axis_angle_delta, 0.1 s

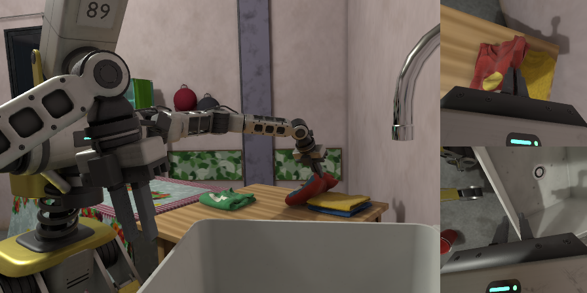R 394 -161 233, 12 12 -99, 97 18 14, 22. L 320 804 119, 17 50 -85, 98 -15 11, 4. Base. Camera 749 -485 400, -56 82 -12, 83 55 -5

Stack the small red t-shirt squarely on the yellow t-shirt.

right position: 0.0 0.0 0.0
left position: 1.5 -0.3 0.2; rotation: -0.42 -0.91 0.03 0.9; gripper: 0.2
base: 0.0 0.0 0.0
